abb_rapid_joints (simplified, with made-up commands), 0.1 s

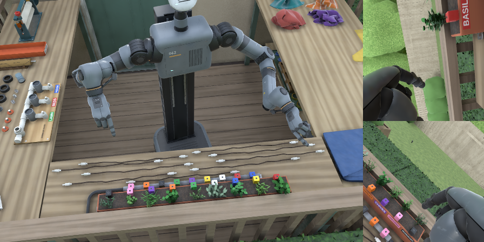R joints -5 72 42 129 80 -97 26, 434 -423 392, 0 0 -100, 100 0 0, 71, tips 17 -13 122, 29 105 124, 6 44 75, -13 40 67. L joints 1 54 -12 110 -10 -43 3, 624 437 214, 54 70 -47, -84 52 -18, 71, tips 17 13 122, 29 -105 124, 6 -44 75, -13 -40 67. Torso joints 734. Base. Camera 1265 -318 1412, -59 14 -80, 27 96 -3
T_ROB_R: MoveAbsJ [-4.9,72.3,42.3,129.3,80.2,-97.3,25.7], v10, fine, tool0;
T_ROB_R: g_MoveTo 71.0;
T_ROB_R: Set_thumb [16.8,-13.0,121.8];
T_ROB_R: Set_index [29.0,104.9,123.5];
T_ROB_R: Set_middle [5.6,44.2,75.3];
T_ROB_R: Set_ring [-13.1,39.9,66.6];
T_ROB_L: MoveAbsJ [1.3,53.7,-12.3,110.2,-10.1,-42.8,2.9], v10, fine, tool0;
T_ROB_L: g_MoveTo 70.7;
T_ROB_L: Set_thumb [16.9,13.0,121.8];
T_ROB_L: Set_index [29.0,-104.9,123.5];
T_ROB_L: Set_middle [5.6,-43.5,75.2];
T_ROB_L: Set_ring [-13.1,-40.0,66.9];
Set_torso [733.5];
Set_base [0.0,0.0,0.0];

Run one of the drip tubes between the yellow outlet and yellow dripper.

T_ROB_R: MoveAbsJ [-5.0,72.2,42.3,129.3,80.1,-97.3,25.6], v10, fine, tool0;
T_ROB_R: g_MoveTo 70.7;
T_ROB_R: Set_thumb [16.8,-12.7,121.9];
T_ROB_R: Set_index [29.1,105.0,123.5];
T_ROB_R: Set_middle [5.6,44.2,75.1];
T_ROB_R: Set_ring [-13.0,39.9,66.5];
T_ROB_L: MoveAbsJ [-1.1,53.7,-11.0,110.9,-7.9,-46.9,6.7], v300, fine, tool0;
T_ROB_L: g_MoveTo 70.5;
T_ROB_L: Set_thumb [16.8,12.6,122.0];
T_ROB_L: Set_index [29.1,-105.0,123.5];
T_ROB_L: Set_middle [5.6,-43.2,75.8];
T_ROB_L: Set_ring [-13.1,-40.0,66.8];
Set_torso [734.5];
